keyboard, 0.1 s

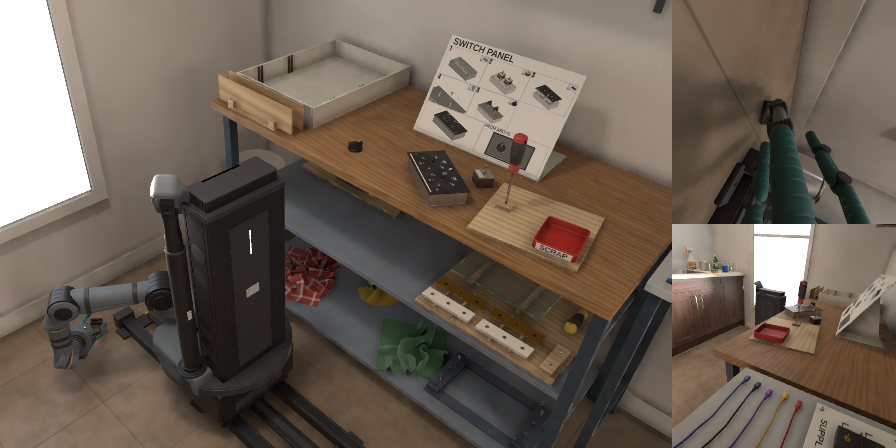R -832 1691 1596, -6 38 92, -88 -45 12, 66. Base. Camera 1745, 3 60 80, 100 -5 0

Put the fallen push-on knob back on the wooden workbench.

> f1
